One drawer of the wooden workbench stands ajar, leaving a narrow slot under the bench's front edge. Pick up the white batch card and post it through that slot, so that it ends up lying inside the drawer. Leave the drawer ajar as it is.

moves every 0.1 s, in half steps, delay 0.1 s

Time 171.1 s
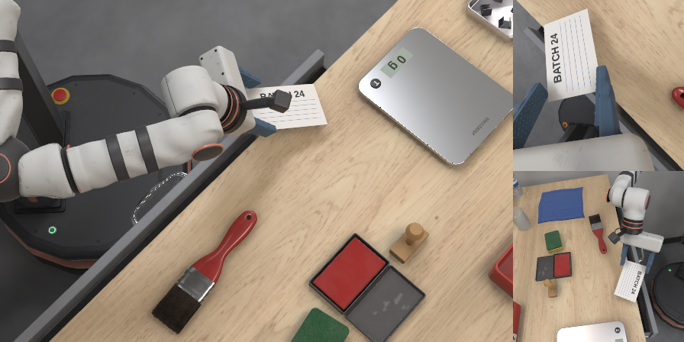C568 R498804394548586516526504403075e413755356

R433490544499532516500
R437494541500532515500
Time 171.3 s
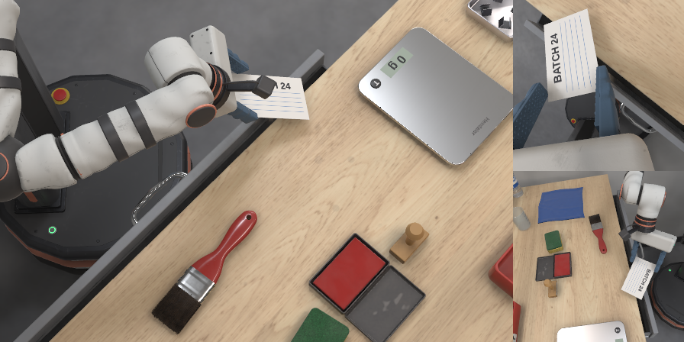C568 R491802399545589510514504401075e413753356

R438498535500534513500
R442504530502534513500
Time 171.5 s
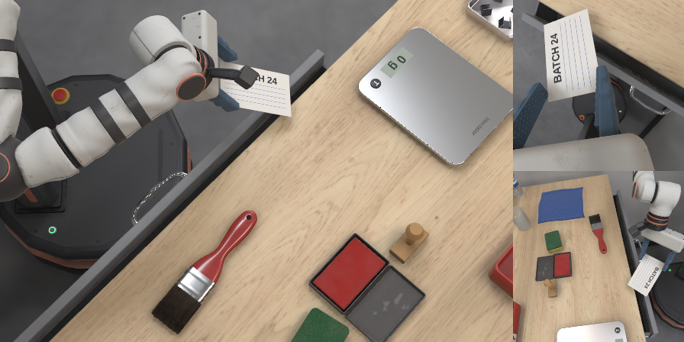C568 R484802403541591505501505400075e413755356

R451514522504534514500
R460522513505534512500
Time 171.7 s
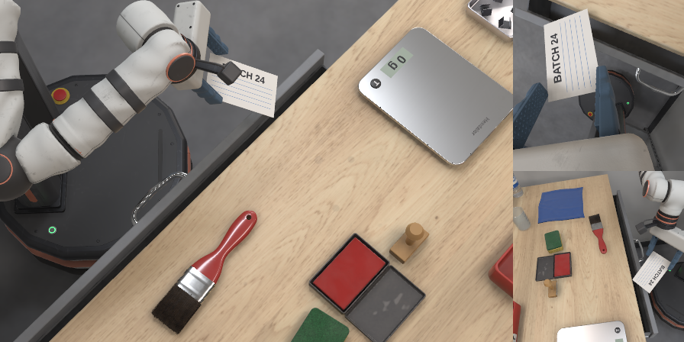C568 R478803406537593501488506401075e413759358

R472532504503534511500
R480538498503532511500
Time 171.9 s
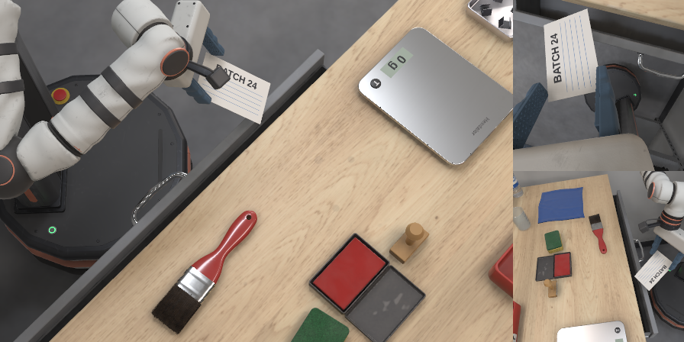C568 R474806407533594497474506404075e412763360

R490540493503532509500
R495540488501534509500
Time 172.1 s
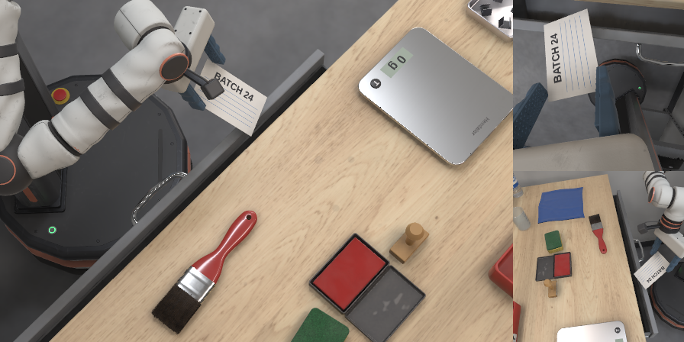C568 R472810406529596495462506408075e410769364

R501540484498534506500
R507540477497534503500
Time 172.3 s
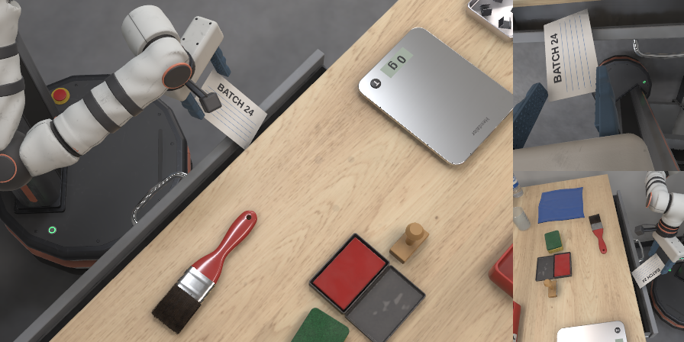C568 R472815404525597491450505414075e409773367

R516542469496530501500
R526544466492522498500
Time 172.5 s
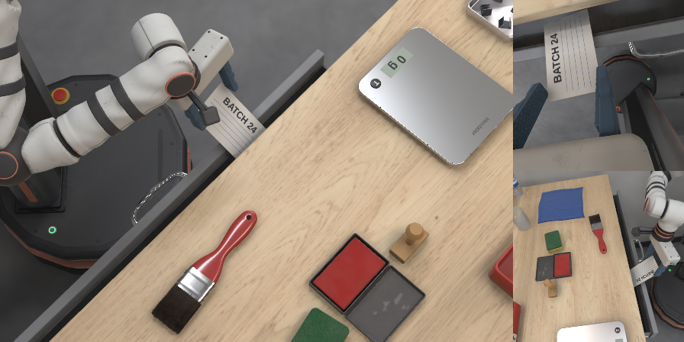C568 R473820401522597487439503421075e408776370

R530540465491514495500
R529534467492506493500
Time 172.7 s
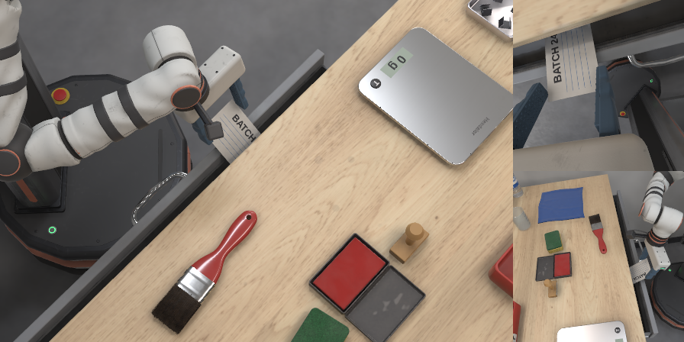C568 R476825397521596483433501426075e408779373

R525528474494500494500
R521522479494498494500
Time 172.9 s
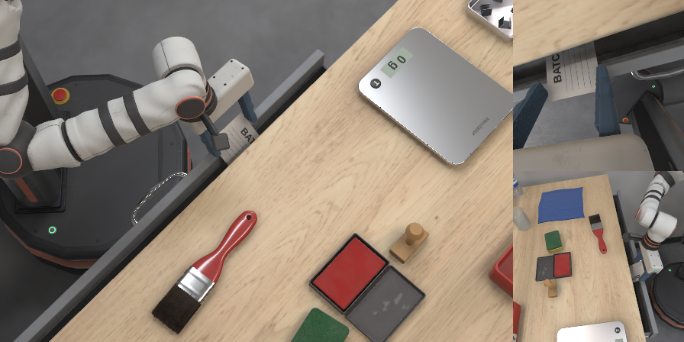C568 R479829393523595479431501427075e408780374

R516516484496498494500
R512514489497498495500
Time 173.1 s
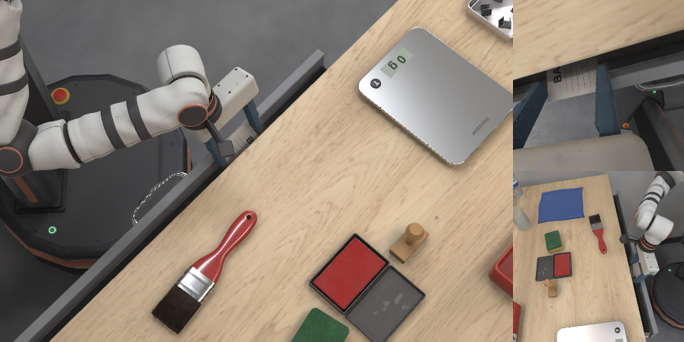C568 R481831391525594478432500427075e408781375

R509516492495500496500
R504516493495500496500
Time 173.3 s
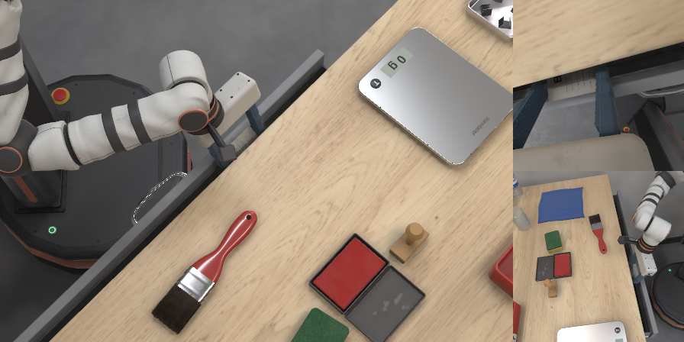C568 R483833389526594477432501427075e407781375

R503508499
hold
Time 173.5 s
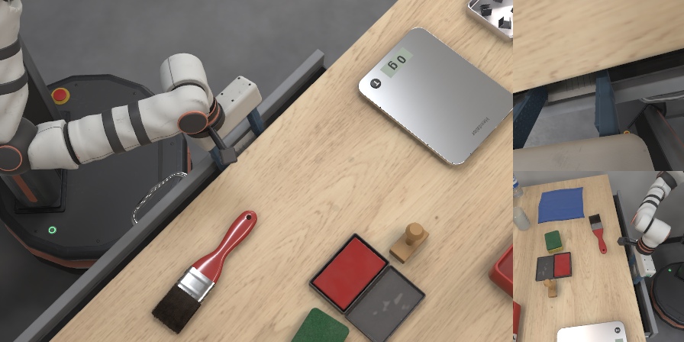C568 R483834389527593475432500427075e407782376

hold
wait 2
R502500501
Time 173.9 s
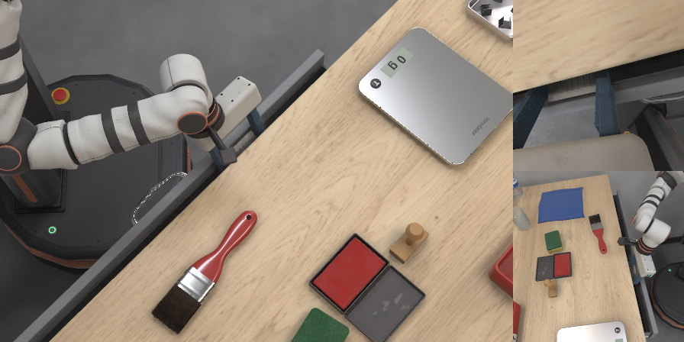C568 R483834389527593475432500427075e407782377

hold
hold
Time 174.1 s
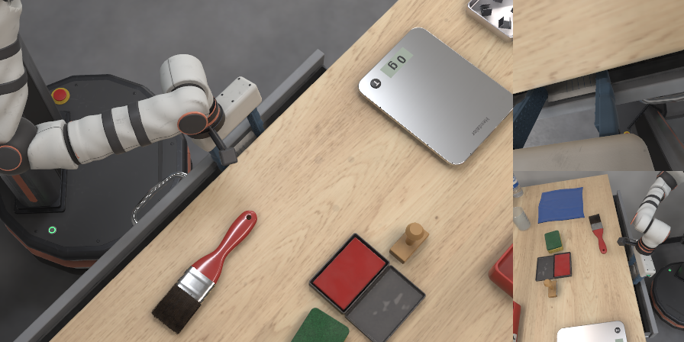C568 R483834389527593475432500427075e407782377

hold
R499500502500500500521
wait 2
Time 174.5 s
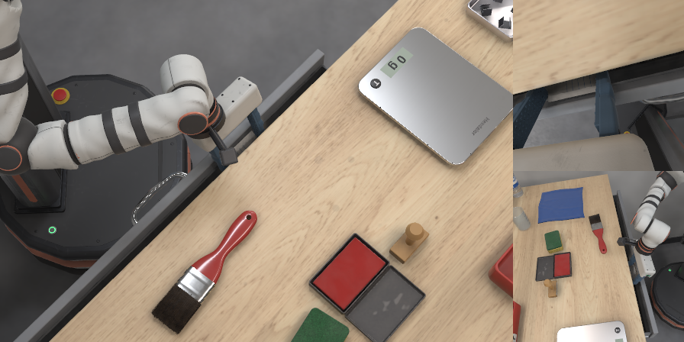C568 R483835389527593475432501427075e407782377

hold
hold
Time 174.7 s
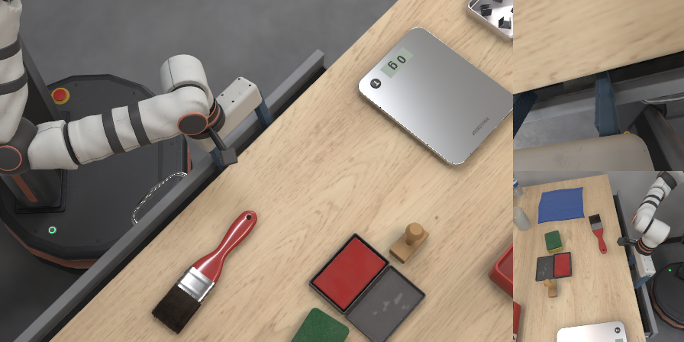C568 R483835389527593475432501427096e407782377

hold
R499492504
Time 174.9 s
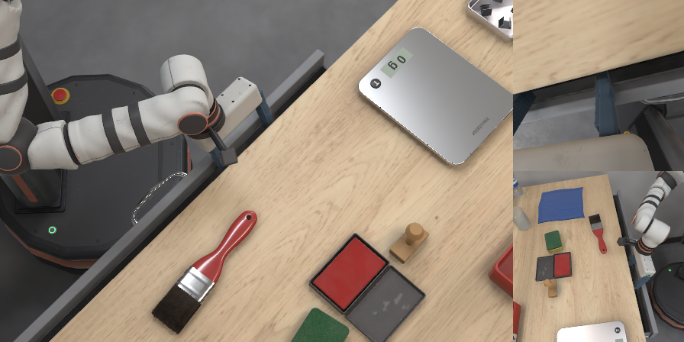C568 R483835389527593475432501427096e407782377

R498478506
R496462507
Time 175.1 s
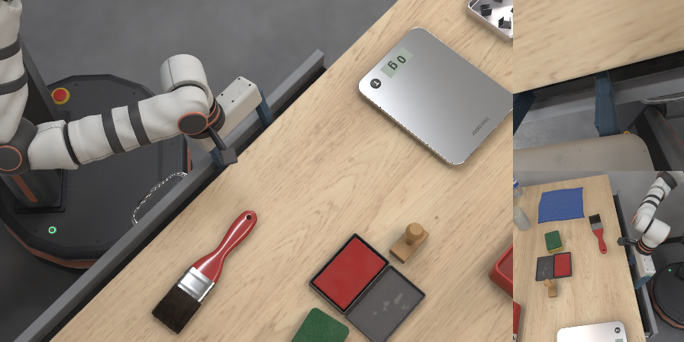C568 R483834389527593475432501427096e407782376

R493452508
R493438508
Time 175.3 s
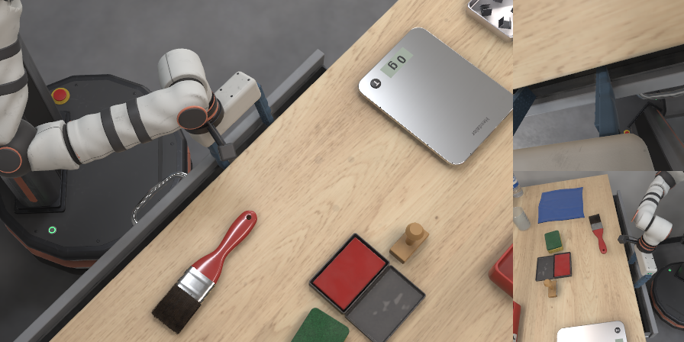C568 R483830389528593475432501427096e407780374

R493422510
R493420510
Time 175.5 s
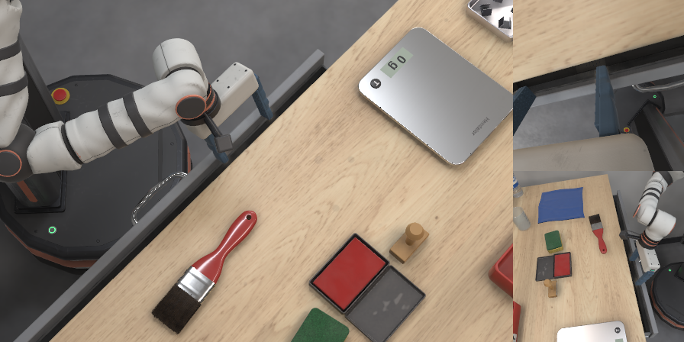C568 R482823390528593476432501426096e409777371

R493432508
R496454505
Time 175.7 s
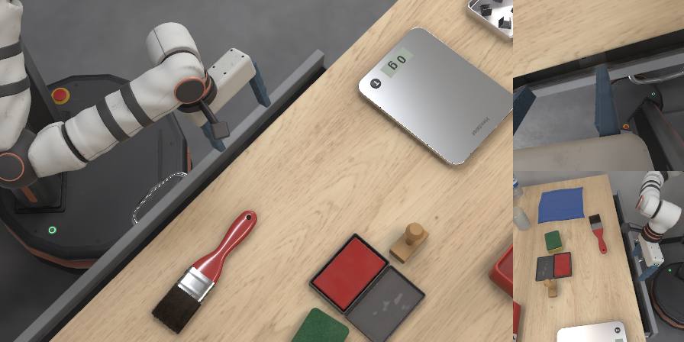C568 R481814391528593476432501426096e412773367

hold
R499496502
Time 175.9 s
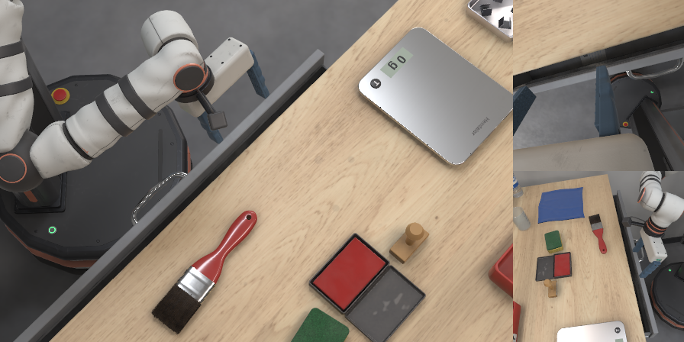C568 R480809392528593476432501426096e414770365

hold
hold
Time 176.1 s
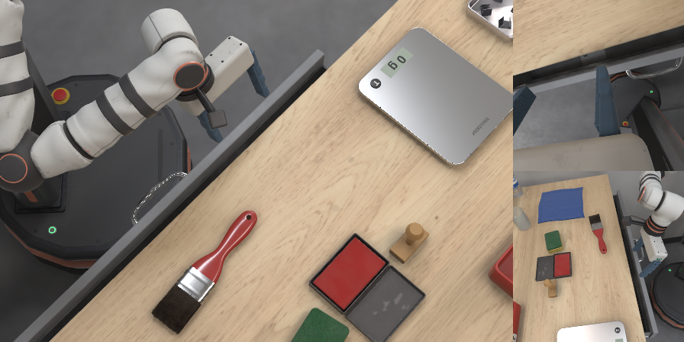C568 R480808392528593475432501427096e414770365

hold
hold
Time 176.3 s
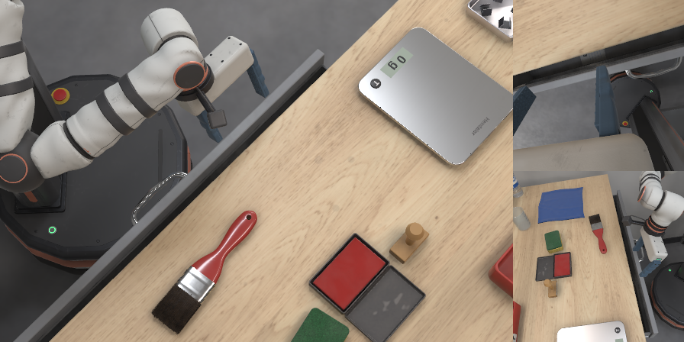C568 R480808392527593475432501427096e414770365

hold
hold
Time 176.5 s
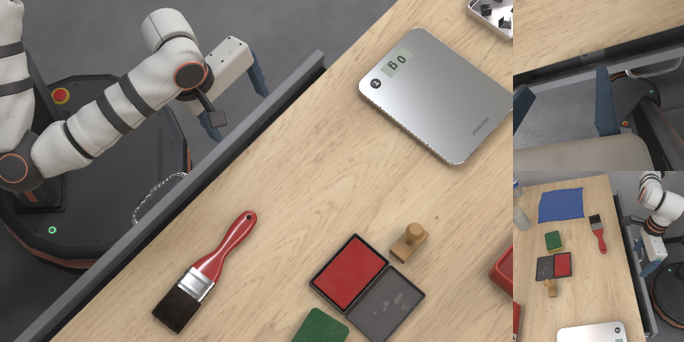C568 R480808392527593475432501427096e414770365

hold
hold
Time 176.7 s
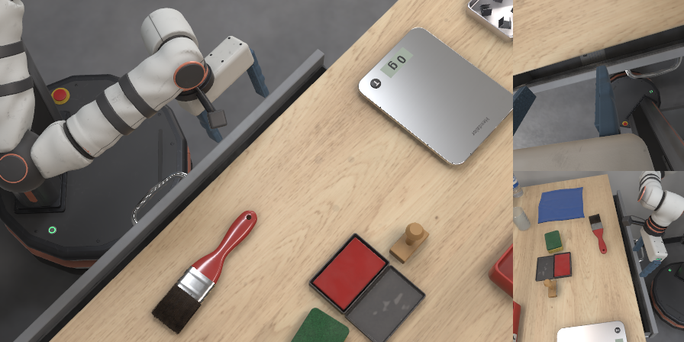C568 R480808392527593475432501427096e414770365

done
